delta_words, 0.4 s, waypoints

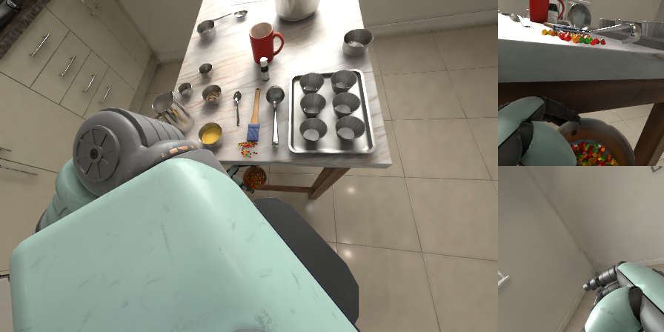R 264 0 223, -15 24 96, 98 12 13, 61, tips 13 -11 103, 13 89 104, 5 37 63. L -89 542 167, 79 59 -13, -16 -2 -99, 76, tips 12 7 104, 18 -83 105, 3 -80 106. Head 52 60. Camera 1242, -18 92 36, 98 19 0

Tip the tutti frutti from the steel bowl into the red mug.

R left 19 down 43 away 37 tipaway 4 cw 1 tipleft 21 close 1t500500500i500500500m500500500 L right 0 close 14t501480503i500516501m500507500 E500500
